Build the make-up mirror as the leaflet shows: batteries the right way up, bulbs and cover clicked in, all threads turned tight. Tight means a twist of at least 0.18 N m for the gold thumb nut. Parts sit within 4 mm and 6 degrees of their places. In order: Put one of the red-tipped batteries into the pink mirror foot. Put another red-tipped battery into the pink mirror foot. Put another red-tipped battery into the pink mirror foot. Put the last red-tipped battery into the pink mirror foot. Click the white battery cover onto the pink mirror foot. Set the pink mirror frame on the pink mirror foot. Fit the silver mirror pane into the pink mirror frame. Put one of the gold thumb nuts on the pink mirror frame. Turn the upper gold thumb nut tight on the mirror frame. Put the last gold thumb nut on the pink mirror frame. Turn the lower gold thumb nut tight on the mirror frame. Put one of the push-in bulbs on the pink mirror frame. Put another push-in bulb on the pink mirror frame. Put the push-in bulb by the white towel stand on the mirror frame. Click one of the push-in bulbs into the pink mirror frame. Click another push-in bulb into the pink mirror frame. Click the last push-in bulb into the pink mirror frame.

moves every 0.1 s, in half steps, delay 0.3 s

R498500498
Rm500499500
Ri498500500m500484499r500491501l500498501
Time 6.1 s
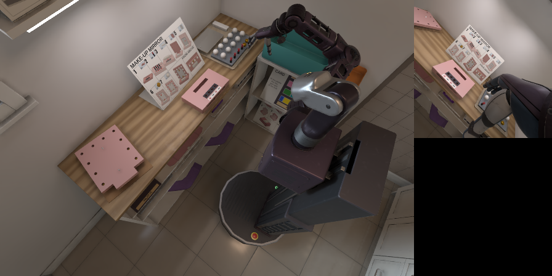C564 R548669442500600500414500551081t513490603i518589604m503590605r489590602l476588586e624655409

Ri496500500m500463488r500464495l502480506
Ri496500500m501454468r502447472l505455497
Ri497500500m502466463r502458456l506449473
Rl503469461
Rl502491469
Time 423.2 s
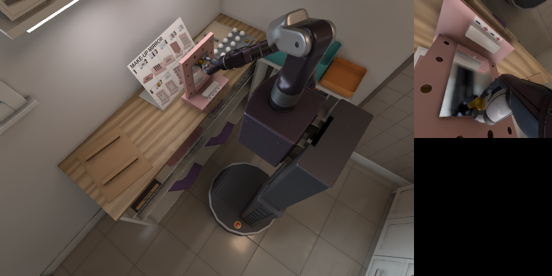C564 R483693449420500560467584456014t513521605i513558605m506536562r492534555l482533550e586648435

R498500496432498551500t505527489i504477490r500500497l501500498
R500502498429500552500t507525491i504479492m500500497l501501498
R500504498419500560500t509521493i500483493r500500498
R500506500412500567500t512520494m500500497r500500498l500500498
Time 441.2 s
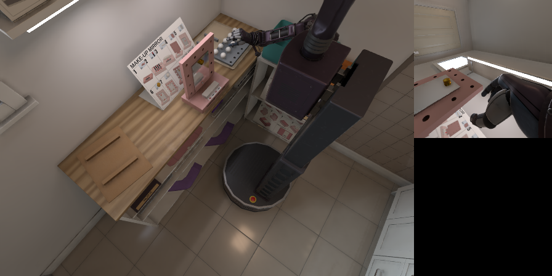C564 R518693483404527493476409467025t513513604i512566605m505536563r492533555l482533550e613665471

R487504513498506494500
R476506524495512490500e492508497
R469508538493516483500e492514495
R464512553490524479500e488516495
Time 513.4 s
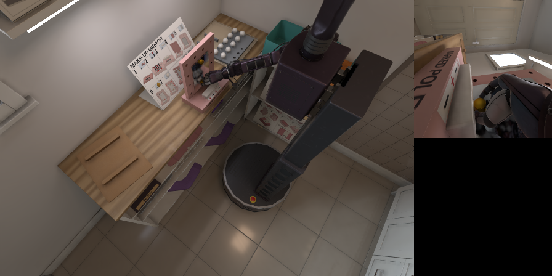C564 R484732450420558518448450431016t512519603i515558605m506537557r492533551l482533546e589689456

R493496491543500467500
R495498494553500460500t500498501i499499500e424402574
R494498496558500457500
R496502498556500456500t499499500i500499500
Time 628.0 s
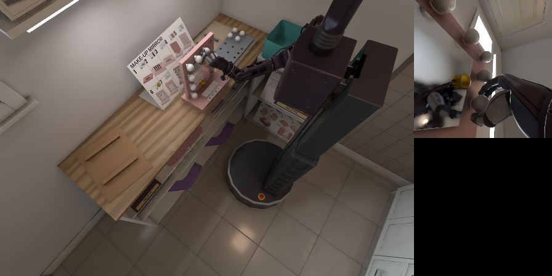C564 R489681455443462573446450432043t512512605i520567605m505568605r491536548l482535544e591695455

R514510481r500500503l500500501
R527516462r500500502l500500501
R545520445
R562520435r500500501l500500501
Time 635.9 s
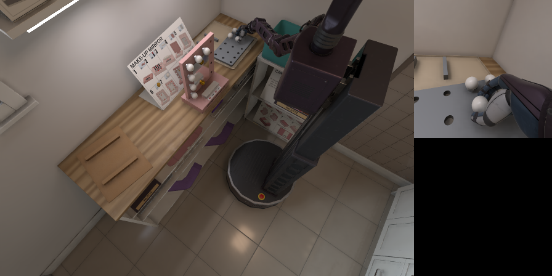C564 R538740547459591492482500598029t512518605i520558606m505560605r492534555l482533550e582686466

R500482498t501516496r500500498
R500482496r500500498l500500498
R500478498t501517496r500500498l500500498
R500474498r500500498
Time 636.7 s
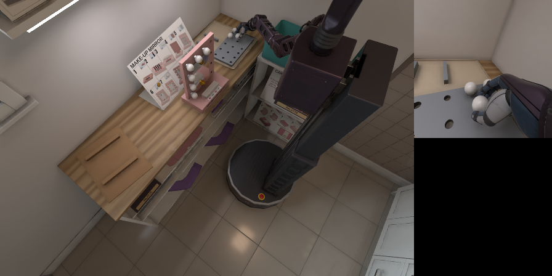C564 R538734547459591492482500598027t512518604i520558605m506559605r492533550l482533545e584687465

R500494498500500502500r500501499
R498474494502500502500
R497452488504500504500
R493442463511498513500t502520494r499501499l500501500
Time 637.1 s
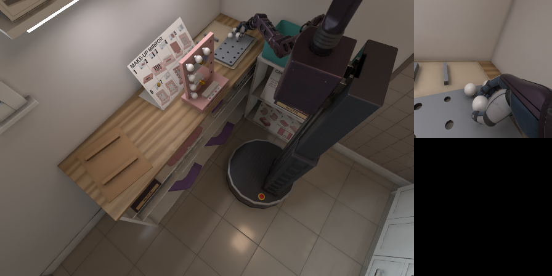C564 R538733547459591492482500598027t512519604i521557605m505559605r492534548l482534543e584687465

R489440439520496522500t502521494i498489497m500490497
R486448421524496526500
R485458416526496528500r500501500
R483464414526494530500
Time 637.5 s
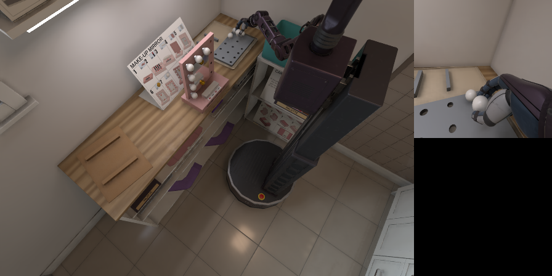C564 R536724543453588497481493598027t512519604i521557605m505559605r492535547l482535543e588694457

R483464416528494530500
R483464418528496530500e548520426
R481466416528496530500e554512430
R481466414528494530500
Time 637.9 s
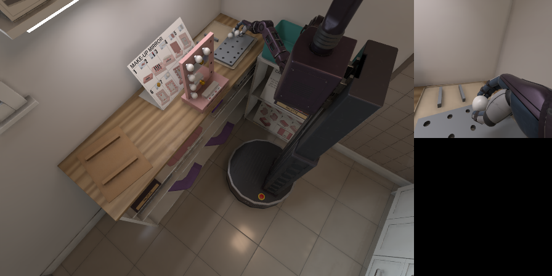C564 R533714526436576511482471594027t512519604i520557605m506559605r491536547l482535543e594703438

R481466416528494530500
R479466416526494530500
R481466418526496530500
R481466418528496530500
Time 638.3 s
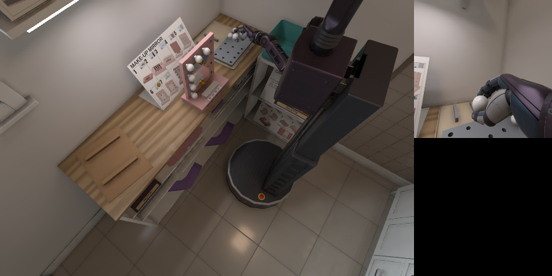C564 R529706509422558523487449585027t512519604i520557605m506559605r491536547l482535543e603705423

R481466418528494530500
R481468418528494530500
R479468418526494530500
R477468418528494530500
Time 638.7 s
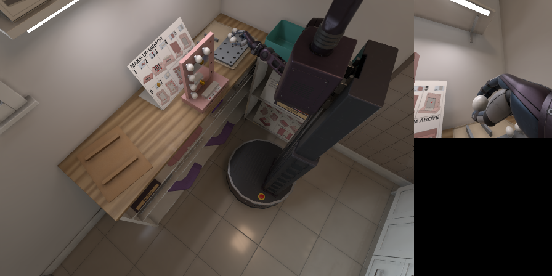C564 R524698492411535529498432573027t512519604i520557605m506559605r491536547l482535543e613703417

R478468420528494530500
R478468420528494528500
R474468422528494528500e483506513
R465468433526496528500e468508525
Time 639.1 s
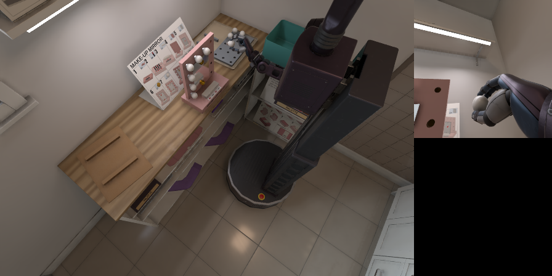C564 R520690475405509530511420559027t512519604i520557605m506559605r491536547l482535543e617702418

R456472452522496524500
R447484488515496515500
R446494518
R458498527t503521494
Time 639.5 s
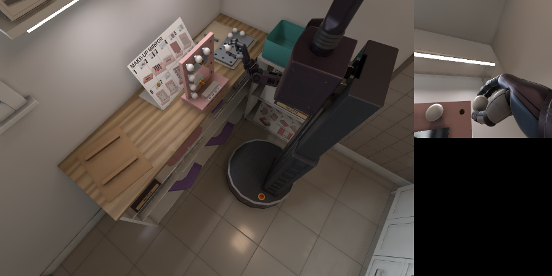C564 R514682460405484527527414544027t512519604i520557605m506559605r491536547l482535543e610703421

R472500520
R485500509
hold
hold
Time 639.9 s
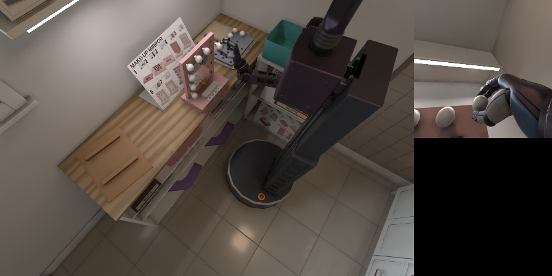C564 R505681463406478525530414540027t512519604i520557605m506559605r491536547l482535543e601705426

hold
hold
R498500500
R498502500
hold
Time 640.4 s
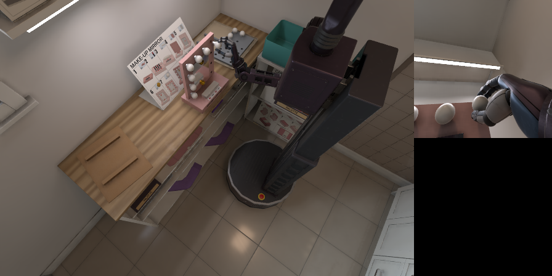C564 R504681464406479525530414540027t513519604i520557605m506559605r491536547l482535543e600705426

hold
hold
R490498501500504498500
R482498505498506498500e484502503
R479500508498506498500e485500511
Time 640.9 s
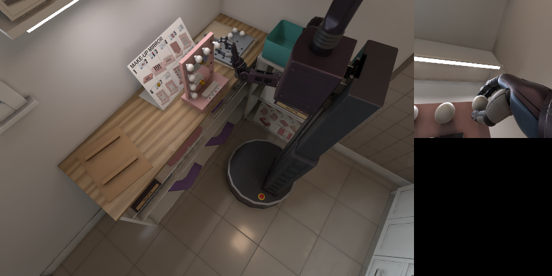C564 R504681464406479525530414540027t513519604i520557605m506559605r491536547l482535543e600705427

R483500509e489498517
R492500505e493498511
hold
hold
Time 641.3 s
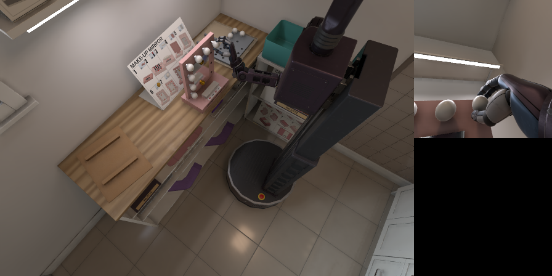C564 R500681466406480528530414540027t513519604i520557605m506559605r491536547l482535543e597705428

hold
hold
hold
R502500500
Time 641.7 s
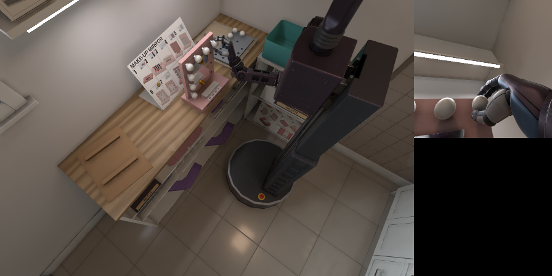C564 R500681466406480528530414540027t513519604i520557605m506559605r491536547l482535543e597705429

R502498498
R500496498
R498496496
R496498496
R496500496
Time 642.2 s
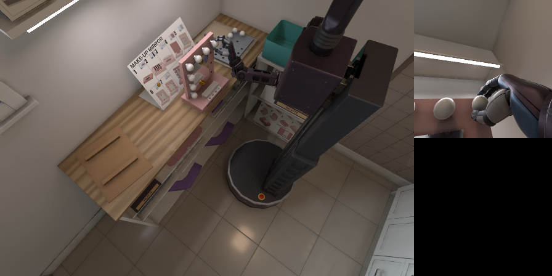C564 R500681466406480528530414540027t513519604i520557605m506559605r491536547l482535543e597705429

R496502496
R498504496
R498504498
R500504500
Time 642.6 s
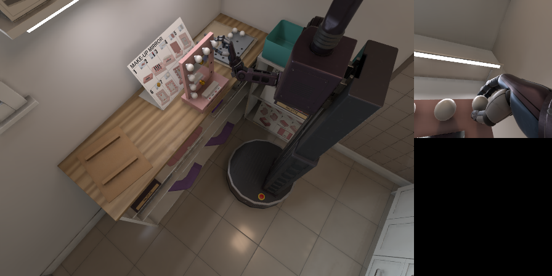C564 R500680466406480529530414540027t513519604i520557605m506559605r491536547l482535543e597705428

R500502500
R502500502
hold
R498498500
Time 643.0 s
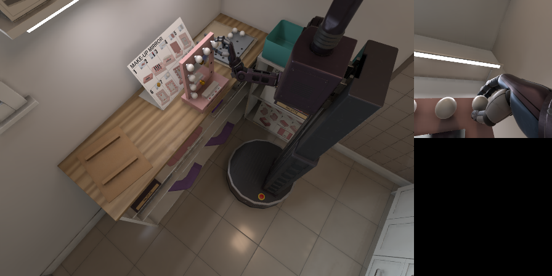C564 R500681466406480529531414540027t513519604i521558605m506559605r491536547l482535543e597705428

R494498498
hold
hold
Rt501521494
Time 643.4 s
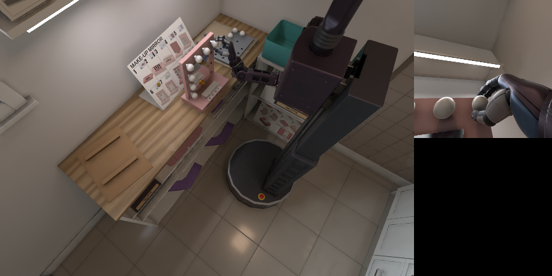C564 R500681466406480528530414540027t513519604i521557605m506559605r491536547l482535543e597705429

hold
Rt501516496i499492498m499493498
R496498502t501506499i500497499m500497499
R492498503500498498500t501499500i500501500m500501500
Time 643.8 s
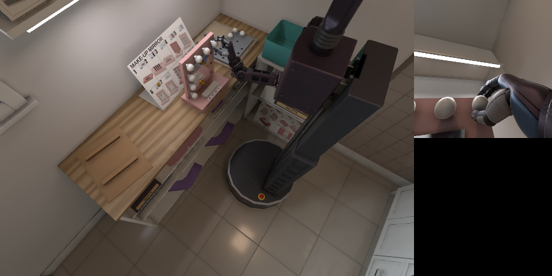C564 R500681466406480528530414540027t512519604i520557605m506559605r491536547l482535543e597705429

Rt501497500i500503500m500503500
Rt500495500i500505500m500505500
Rt500491500i499510500m500509500r500498502l500498502
Rt500494500i499508500m500507500r500499503l500499502
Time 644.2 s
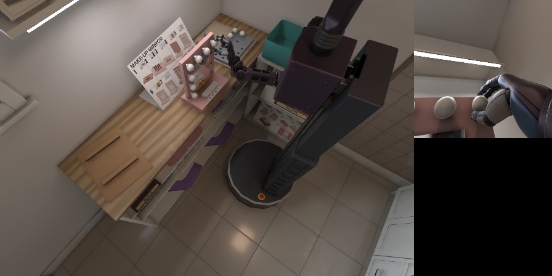C564 R499681467406481528529413540031t513516605i521559605m505561605r491536547l482535543e596705429

Rt500497500r500498506l500499503
R498500500
R500500498r500500502l501498503
R512502495t500501500r500500502l501498503
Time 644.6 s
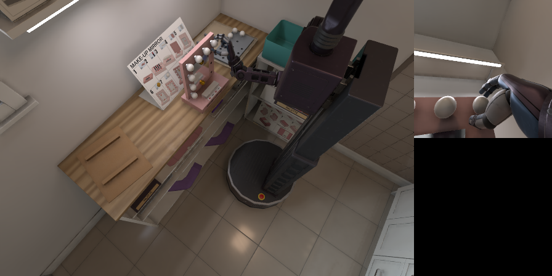C564 R499681467406481528529413540047t513509605i520568605m505569606r492534550l481534545e596705429

R527506490l501499503
R539508487r500500502
R545508484
R537506487r500500501
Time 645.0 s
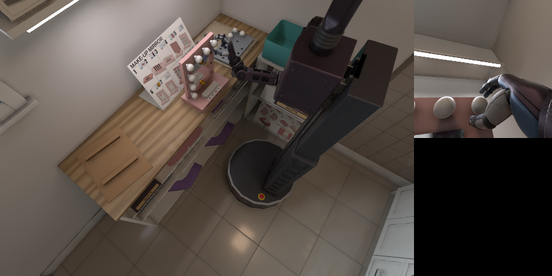C564 R502681466406481528529413541046t513510605i520569605m505569606r492534554l482532549e599704429

R525504490
R513502493
hold
hold
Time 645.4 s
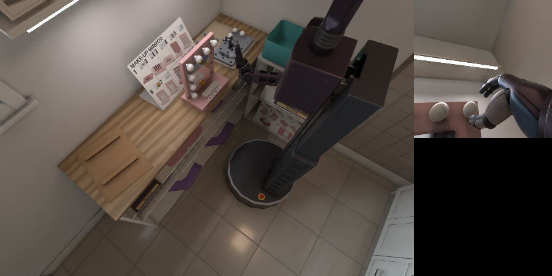C564 R510683464406481528529413540046t513510605i520569605m505569606r492534555l482532550e606704427

hold
R498504500
R498518500e500518500
R498534498e500536498
R498542498e500546498
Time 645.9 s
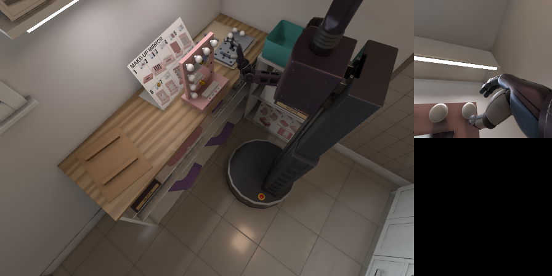C564 R510683464406481528529413540046t513510605i520569605m505569606r492534556l482532550e607703427

R498540498e500544500
R498528498e500532500
R498512498e500516500
Re500502500
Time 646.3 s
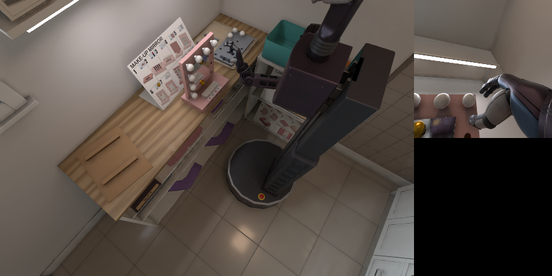C564 R510691464406481528529413540046t513510605i520569605m505569606r492534556l482532550e607712427

hold
hold
hold
R502508520495502492500
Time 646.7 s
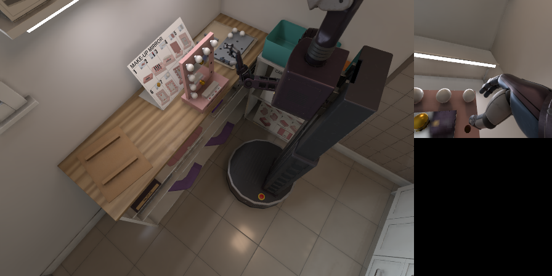C564 R510693464406481528529413540046t513510605i520569605m505569606r492534556l482532550e607714426

R507516543491506483500
R511522561488508475500
R514524571484508471500
R514526577483508468500
R514526579483508468500
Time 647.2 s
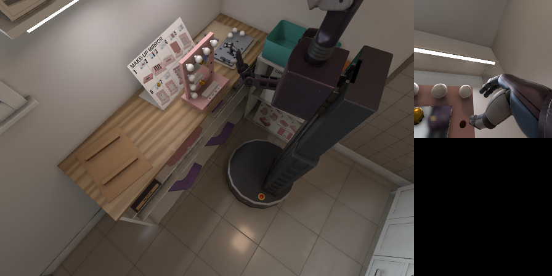C564 R511695470405490531524413543046t513510605i520569605m505569606r492534556l482532550e609713427

R514528579483510466500
R513528581483510466500
R512528579485508467500
R512526579485510467500
